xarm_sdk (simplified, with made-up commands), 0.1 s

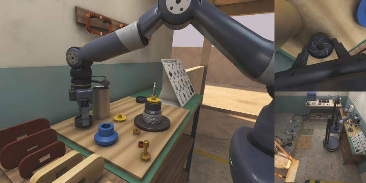R 657 178 42, -1 0 -100, -87 49 1, 64. Base. Camera 237 497 281, 50 -83 -25, -85 -52 4
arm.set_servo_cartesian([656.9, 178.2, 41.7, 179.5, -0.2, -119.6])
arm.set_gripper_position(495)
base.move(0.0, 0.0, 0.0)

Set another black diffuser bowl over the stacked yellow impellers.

arm.set_servo_cartesian([647.8, 176.6, 74.7, 179.9, 0.0, -119.6])
arm.set_gripper_position(420)
base.move(0.0, 0.1, 0.0)
